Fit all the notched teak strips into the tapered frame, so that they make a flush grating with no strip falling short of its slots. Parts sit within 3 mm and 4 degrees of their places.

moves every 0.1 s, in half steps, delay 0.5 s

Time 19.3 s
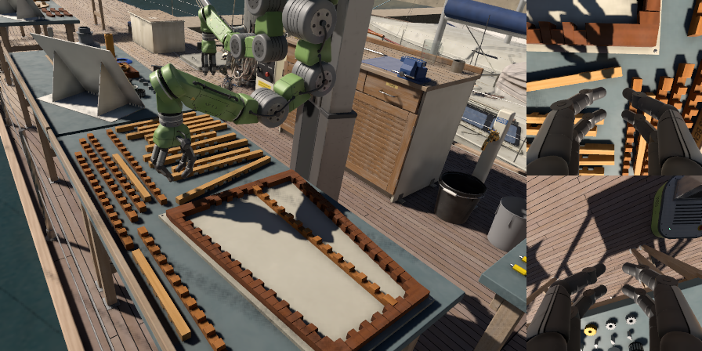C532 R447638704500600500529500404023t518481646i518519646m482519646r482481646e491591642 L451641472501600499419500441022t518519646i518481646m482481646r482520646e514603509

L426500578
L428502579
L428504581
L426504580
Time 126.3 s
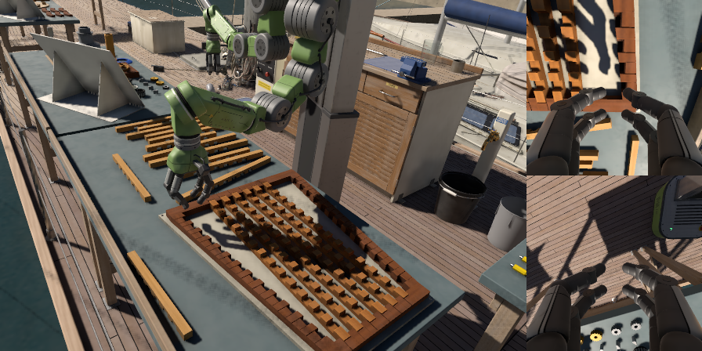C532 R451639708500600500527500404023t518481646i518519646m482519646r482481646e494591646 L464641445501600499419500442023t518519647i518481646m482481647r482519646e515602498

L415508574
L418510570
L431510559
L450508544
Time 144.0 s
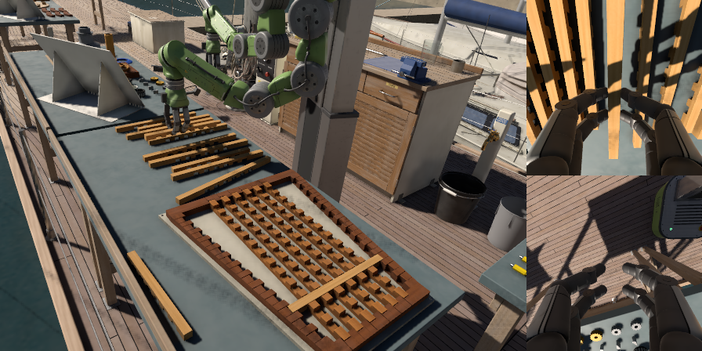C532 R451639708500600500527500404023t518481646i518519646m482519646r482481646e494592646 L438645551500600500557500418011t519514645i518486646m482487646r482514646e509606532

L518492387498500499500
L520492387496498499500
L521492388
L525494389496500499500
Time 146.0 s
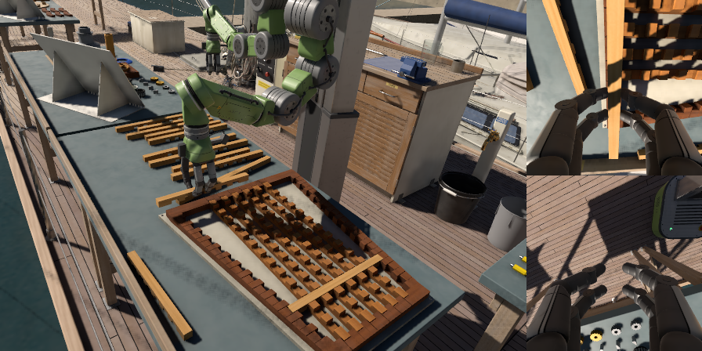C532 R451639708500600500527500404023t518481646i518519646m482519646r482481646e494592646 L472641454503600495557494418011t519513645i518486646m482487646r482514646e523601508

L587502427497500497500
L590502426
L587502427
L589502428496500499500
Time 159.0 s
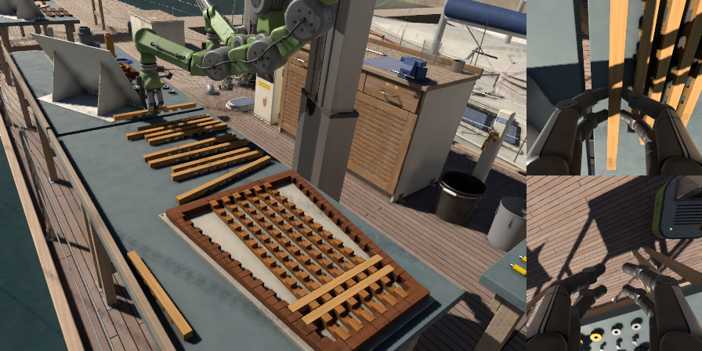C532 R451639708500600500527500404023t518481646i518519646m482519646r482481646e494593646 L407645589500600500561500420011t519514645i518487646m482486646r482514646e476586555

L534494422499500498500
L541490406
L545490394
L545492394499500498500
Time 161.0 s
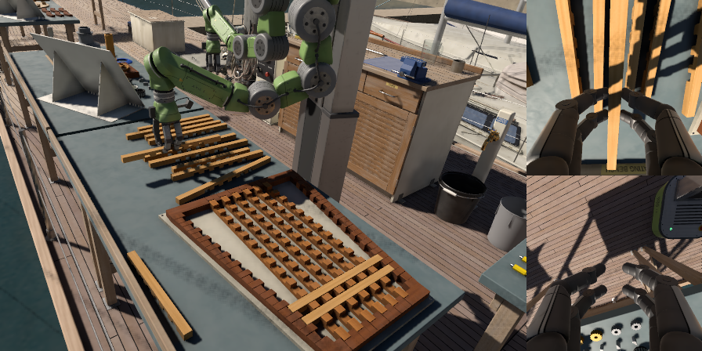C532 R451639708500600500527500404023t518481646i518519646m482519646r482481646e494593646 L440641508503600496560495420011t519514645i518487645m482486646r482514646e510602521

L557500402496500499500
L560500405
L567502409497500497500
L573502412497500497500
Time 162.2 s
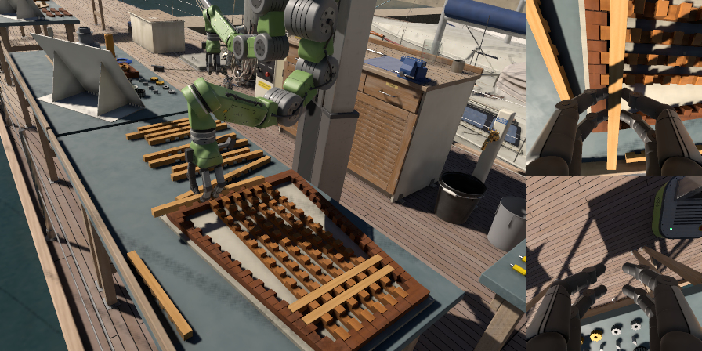C532 R451639708500600500527500404023t518481646i518519646m482519646r482481646e494593646 L478642449505600492560491421011t519514645i518487645m482486646r482514646e524602509

L603508459
L600508462
L583506470496500499500
L560506478
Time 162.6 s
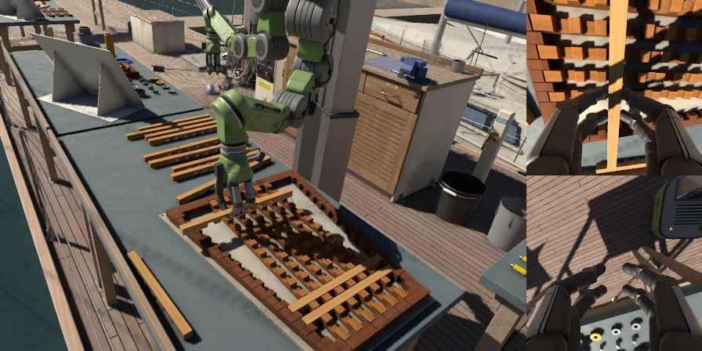C532 R451639708500600500527500404023t518481646i518519646m482519646r482481646e493593646 L497643436506599491560489421011t519514645i518487646m482486646r482514646e529603507

L532504488
L512500495
hold
hold
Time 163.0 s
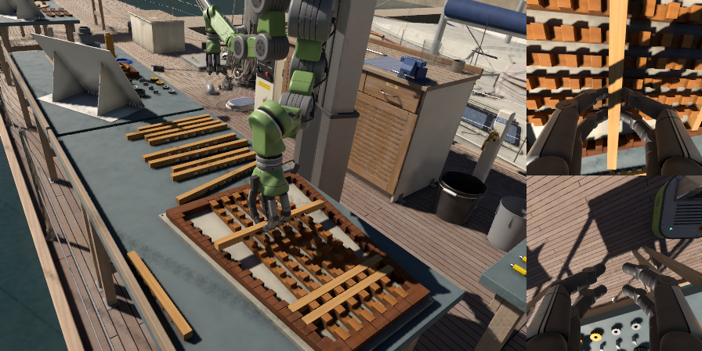C532 R451639708500600500527500404023t518481646i518519646m482519646r482481646e493593646 L518645428507599490560488421011t519514645i518487646m482486646r482514646e533603506

hold
hold
L499500502
hold
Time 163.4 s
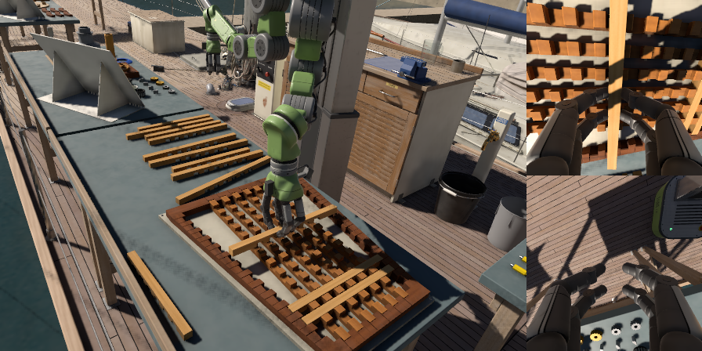C532 R451639708500600500527500404023t518481646i518519646m482519646r482481646e493593646 L524646425507599489559487421011t519514645i518487646m482486646r482514646e535604505

hold
hold
L502502501
L502506499
L502510499
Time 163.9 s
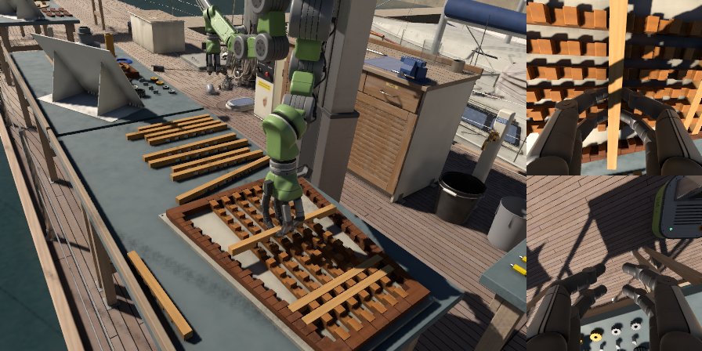C532 R451639708500600500527500404023t518481646i518519646m482519646r482481646e493593646 L524646426507599488560486421011t519514645i518487646m482486646r482514646e535604505

L502510501
L502510501
L505508504501500498500
L507504504
L507504504501500498500
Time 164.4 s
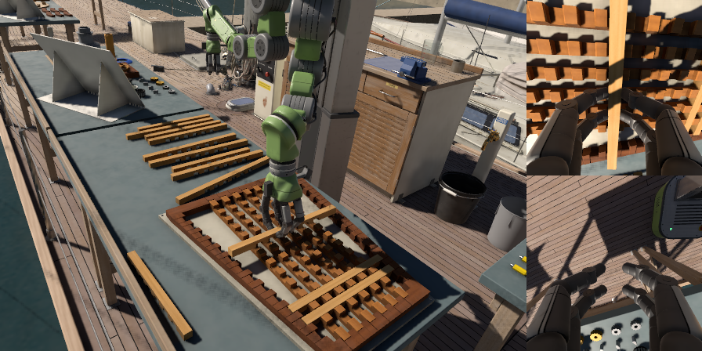C532 R451639708500600500527500404023t518481646i518519646m482519646r482481646e493593646 L524647426507599488560486421011t519514645i518487646m482486646r482514646e535604506

L503504503503500497500
L501506504504500499500
L501504504503500503500
L501506502509500507500
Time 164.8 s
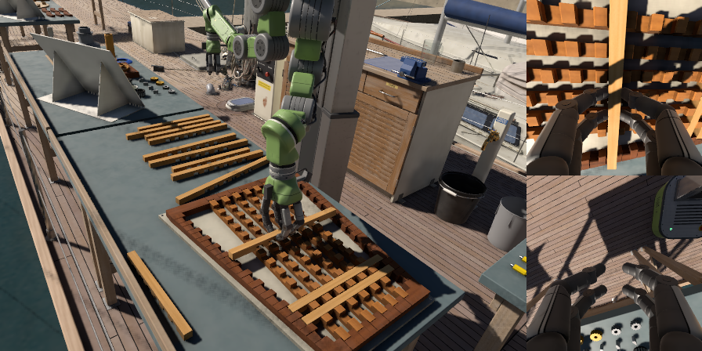C532 R451639708500600500527500404023t518481646i518519646m482519646r482481646e493593646 L524649426508599489559486421011t519514645i518487646m482486646r482514646e535605506

L502508499512500508500
L504512499512500508500
L504512499510500507500
L504512499509500507500
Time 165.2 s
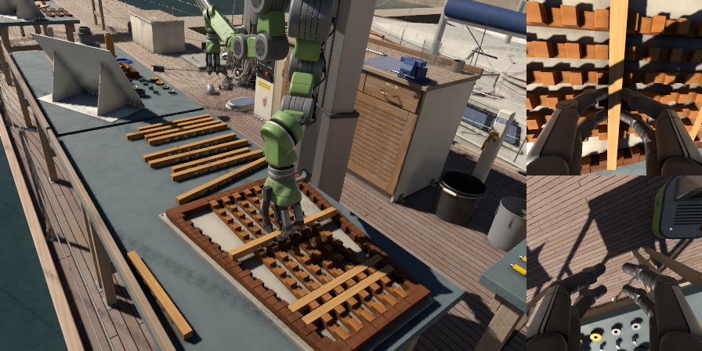C532 R451639708500600500527500404023t518481646i518519646m482519646r482481646e494593646 L524650426509599490559487420011t519514645i518487645m482486646r482514646e535605506

L504508499505500505500
hold
L502500501
hold
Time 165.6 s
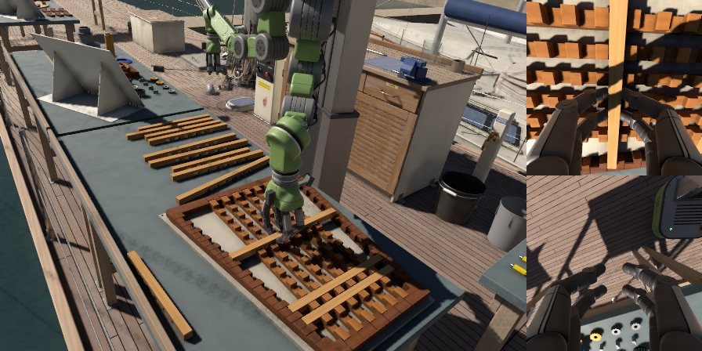C532 R451639708500600500527500404023t518481646i518519646m482519646r482481646e493593646 L524651426504600498559496420011t519514645i518487645m482486646r482514646e535604502

L502500501t500477488i500533482m500533482r500468482
Lt500489495i500516493m500516493r500484493
L502502501t500501500i500501500m500501500r500500501
Li500499500m500499500r500501500
L502498501t500501500i500499500m500499500r500501500
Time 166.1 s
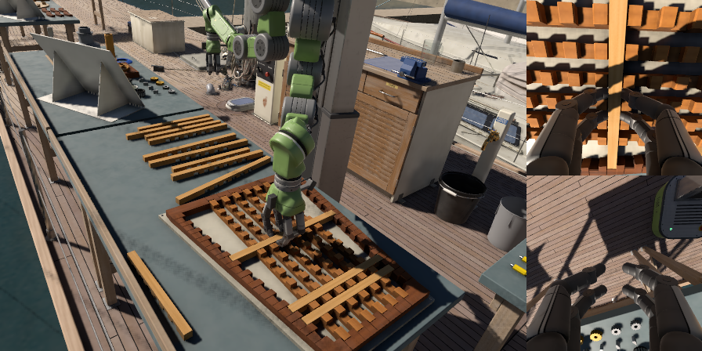C532 R451639708500600500527500404023t518481646i518519646m482519646r482481646e493593646 L524653426501600501560500420011t519514645i518487645m482486646r482514646e535604500

L502482501i500499499m500499499
L498460501r500500499
L470454512t500500499
L431464524t500501500i500498500m500498500r500502500
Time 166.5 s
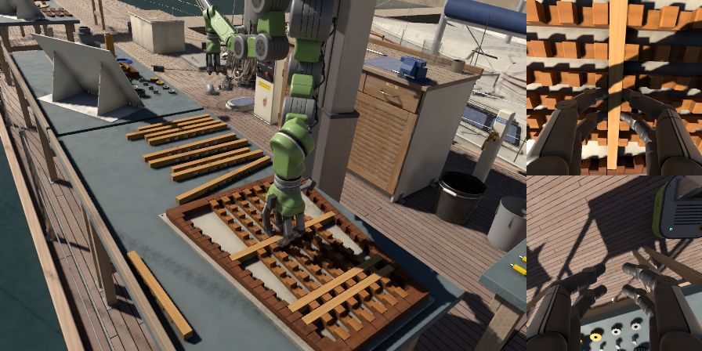C532 R451639708500600500527500404023t518481646i518519646m482519646r482481646e493593646 L524653426501600501560500420013t519515645i518486646m482486646r482515646e535604501

L405478533t500502501i500497501m500497501r500503501
L396484537i500497501
L397490541t500502501
L400492546r500501500
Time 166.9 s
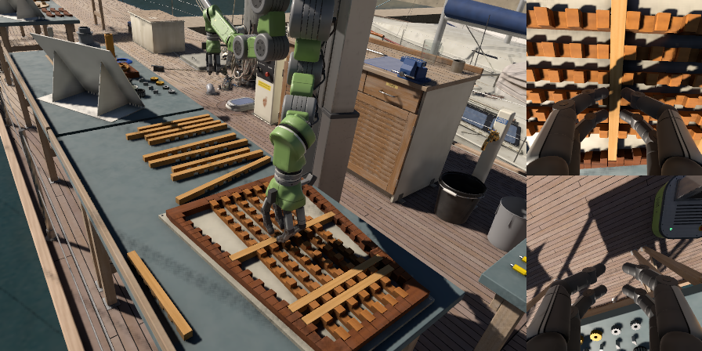C532 R451639708500600500527500404023t518481646i518519646m482519646r482481646e493593646 L524649426501600500560500420016t519517645i518484646m482484646r482516646e535602500

L402494553
L405494558
L409494566
Re500502500 L413494571e481492517
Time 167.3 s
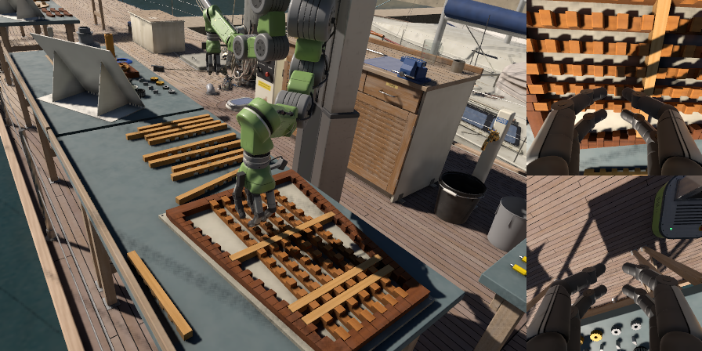C532 R451639708500600500527500404023t518481646i518519646m482519646r482481646e494593646 L504643434501600500560499420021t519518646i518482646m482482646r482518646e531601502

L419496575e480492519
L421496580e480498519
L428498586e482502520
Re500502500 L433496589e487494523
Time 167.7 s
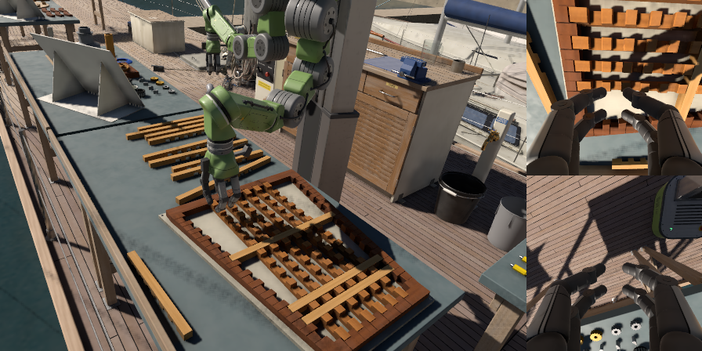C532 R451639708500600500527500404023t518481646i518519646m482519646r482481646e493593646 L483642445502600500560499420022t519519646i518481646m482481646r482519646e526601505

L440498593e487498523
L446498597e487504523
L451498600e487504523
L456496604e491496524
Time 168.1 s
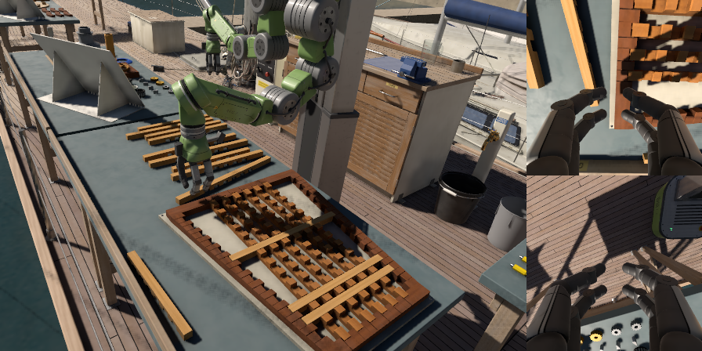C532 R451639708500600500527500404023t518481646i518519646m482519646r482481646e493593646 L465641461502600500560499420022t519519646i518481646m482481646r482519646e521600508

L464498606e493498525
L472500606e493504525
L480500609e497508524
Re501492498 L487500611e503498526
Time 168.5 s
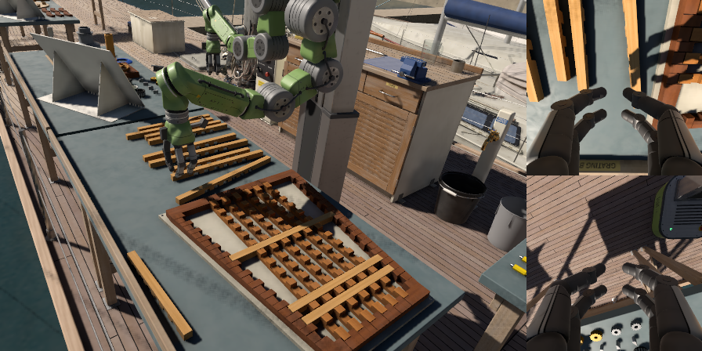C532 R451639708500600500527500404023t518481646i518519646m482519646r482481646e493594646 L453641481501600500560499420022t519519646i518481646m482481646r482519646e518600513

L497500612e507498525
L506500612e509504526
L516502611e510512524
Re500504500 L523502610e517502521
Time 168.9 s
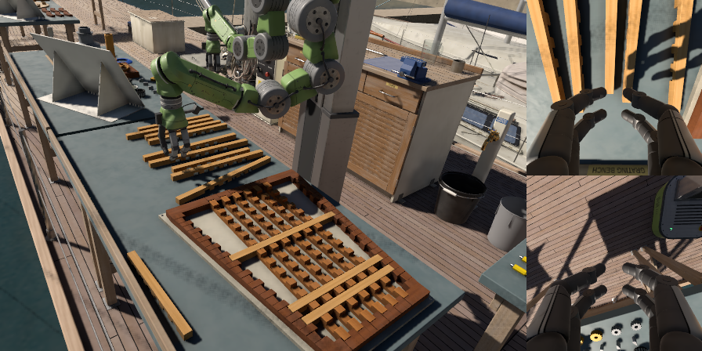C532 R451639708500600500527500404023t518481646i518519646m482519646r482481646e493594646 L446641501501600500560499420022t519519646i518481646m482481646r482519646e517600519

L528504608502502501500e515500521
L530502606e511504520
L534506607502500501500e510508522
L536506608
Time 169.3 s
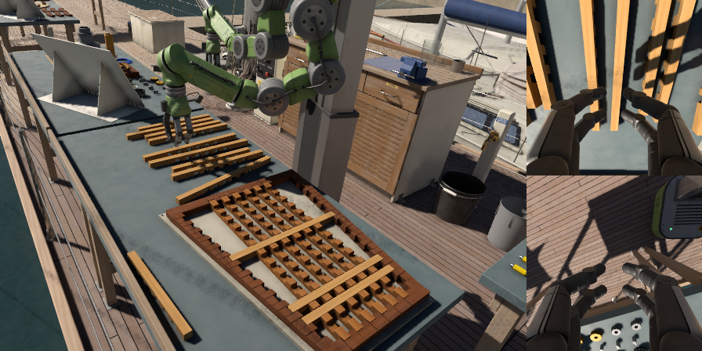C532 R451639708500600500527500404023t518481646i518519646m482519646r482481646e494593646 L444641528501600499560499420022t519519646i518481646m482481646r482519646e517600524

L538506607
L540506603
L535506589
L528506570
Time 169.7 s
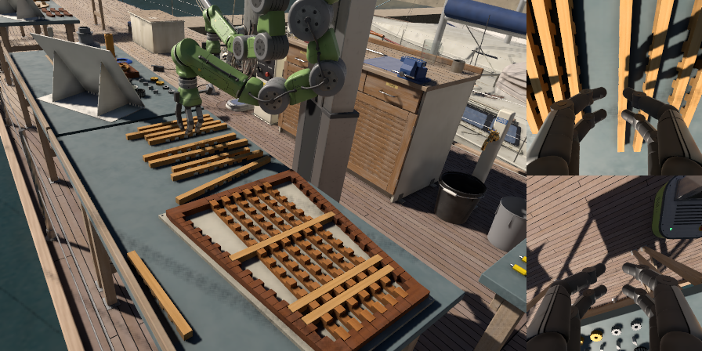C532 R451639708500600500527500404023t518481646i518519646m482519646r482481646e493594646 L450642551500600499559499419022t519519646i518481646m482481646r482519646e520601529

L516502540
L506500514
hold
hold
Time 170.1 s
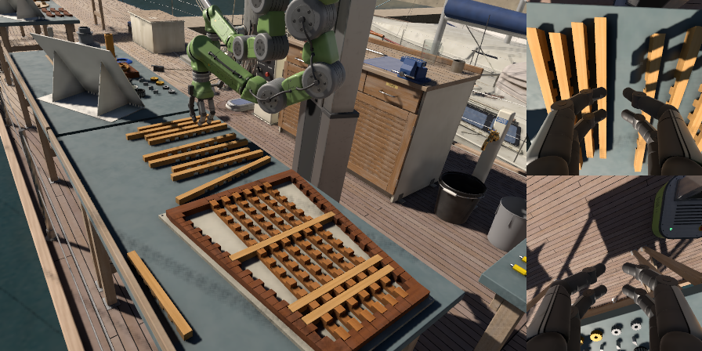C532 R451639708500600500527500404023t518481646i518519646m482519646r482481646e493594646 L457644573500600499559499419022t519519646i518481646m482481646r482519646e521603534

L502498499
hold
hold
L502498499
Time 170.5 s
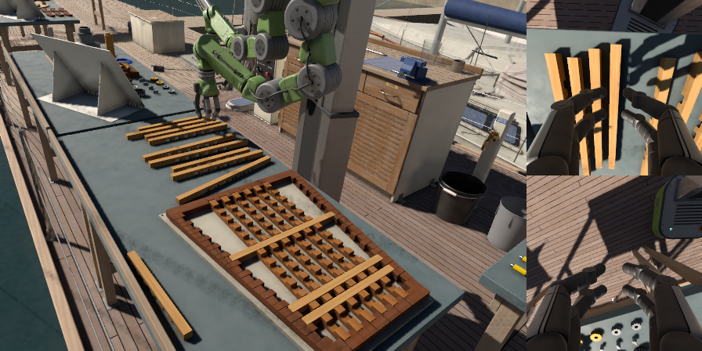C532 R451639709500600500527500404023t518481646i518519646m482519646r482481646e493594646 L460644581501600500559500420022t519519646i518481646m482481646r482519646e520604538

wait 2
L485504485
L468510472
L451516459
L442520455
L439520452499502502500
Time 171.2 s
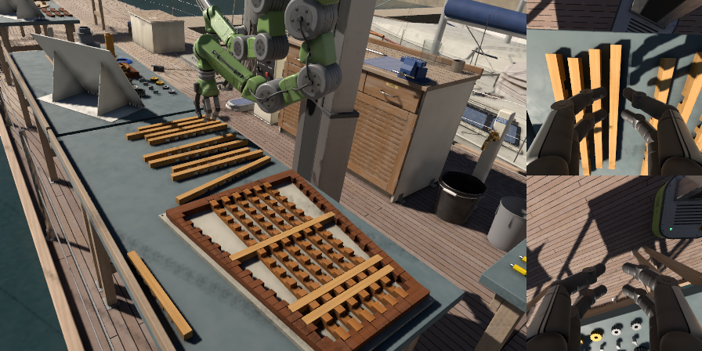C532 R451639708500600500527500404023t518481646i518519646m482519646r482481646e493594646 L460644581501600500559500419022t519519646i518481646m482481646r482519646e520604538

L444520455
L463524469
L483526485
L497518495
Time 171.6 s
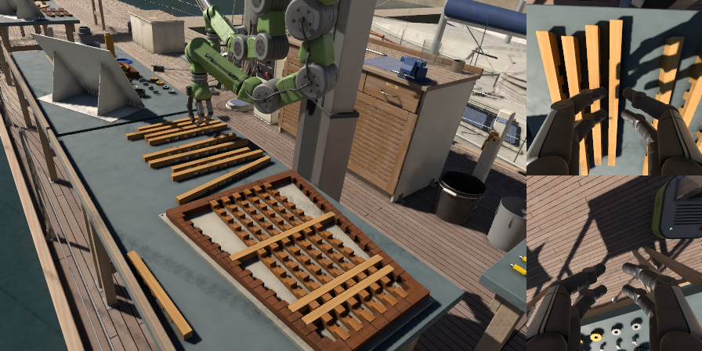C532 R451639708500600500527500404023t518481646i518519646m482519646r482481646e493594646 L452647575501600500559500419022t519519646i518481646m482481646r482519646e517605537

L503506497
L505500495
L509502490
L510502488
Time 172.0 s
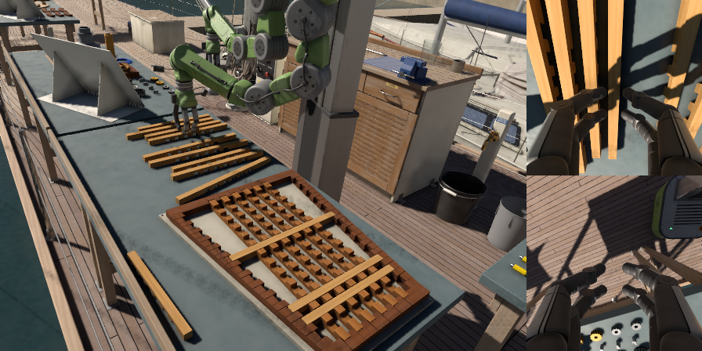C532 R451639708500600500527500404023t518481646i518519646m482519646r482481646e493594646 L442651568501600500559500419022t519519646i518481646m482481646r482519646e511606537

L510504488
L506504493
hold
L502500501
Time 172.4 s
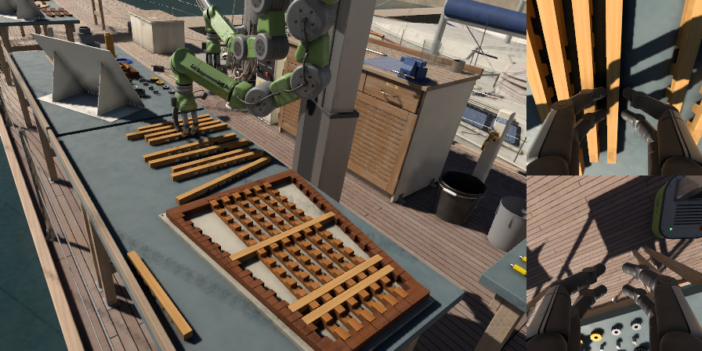C532 R451639709500600500527500404023t518481646i518519646m482519646r482481646e494594646 L442654567500600500559500419022t519519646i518481646m482481646r482519646e511607536

L501500502t500498500i500502500m500502500r500498500
L500502500t500496500i500504500m500504500r500495500
Lt500496500i500504500
L502500499t500496500i500504500m500504500r500495500
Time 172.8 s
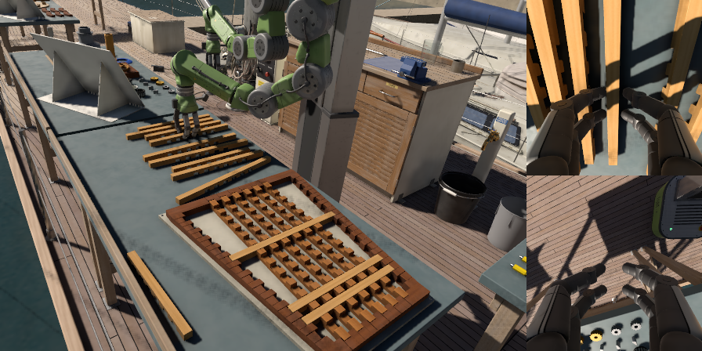C532 R451639708500600500527500404023t518481646i518519646m482519646r482481646e493594646 L443655565500600500559500419022t519519646i518481646m482481646r482519646e513608535

Lt500496500i500499500m500501500r500501500
Lt500495498i500508497m500507497r500492497
L502496499t500485493i500523489m500523489r500477489
L502486499t500477487i500536479m500535480r500464479
